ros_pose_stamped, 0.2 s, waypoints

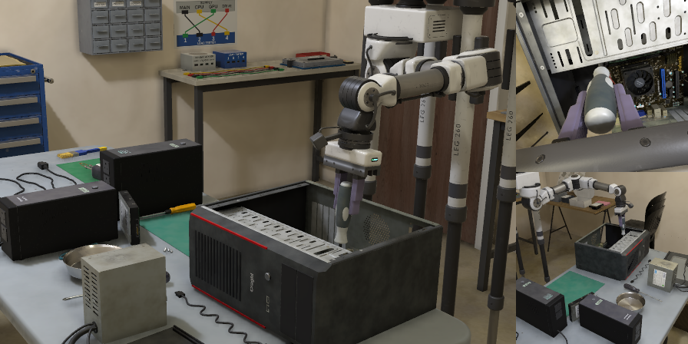R 738 303 242, 10 -1 -99, -3 -100 0, 31. Base. Camera 1837 1256 731, -64 -71 -28, -75 67 1
pose: {position: {x: 0.7381, y: 0.3033, z: 0.2419}, orientation: {x: 0.999, y: -0.014, z: 0.052, w: 0.002}}
gripper: {position: 0.0309}
base: {forward: 0.0000, left: 0.0000, turn_left: 0.000}

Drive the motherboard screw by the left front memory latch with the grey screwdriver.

pose: {position: {x: 0.7391, y: 0.3003, z: 0.2419}, orientation: {x: 0.964, y: 0.262, z: 0.049, w: 0.011}}
gripper: {position: 0.0216}
base: {forward: 0.0000, left: -0.0001, turn_left: 0.000}
